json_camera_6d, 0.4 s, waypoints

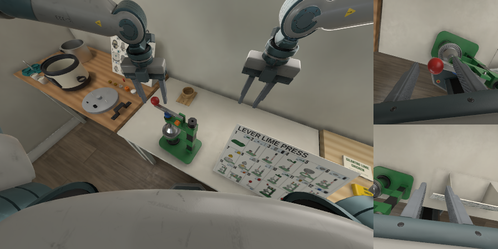R 230 -85 468, 0 53 85, 92 34 -21, 42. L -132 -103 516, 1 54 84, 100 4 -4, 75. Base. Camera 702, 0 -53 -85
{"right": {"position": [0.230, -0.085, 0.468], "rotation": [0.403, -0.775, 0.486, 0.915, 0.342, -0.214], "gripper": 0.042}, "left": {"position": [-0.132, -0.103, 0.516], "rotation": [0.055, -0.842, 0.537, 0.998, 0.042, -0.036], "gripper": 0.075}, "base": [0.000, 0.000, 0.000]}

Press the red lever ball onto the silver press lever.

{"right": {"position": [0.230, -0.086, 0.468], "rotation": [0.403, -0.775, 0.486, 0.915, 0.341, -0.214], "gripper": 0.042}, "left": {"position": [-0.132, -0.101, 0.519], "rotation": [0.054, -0.842, 0.537, 0.998, 0.041, -0.037], "gripper": 0.075}, "base": [0.000, 0.000, 0.000]}
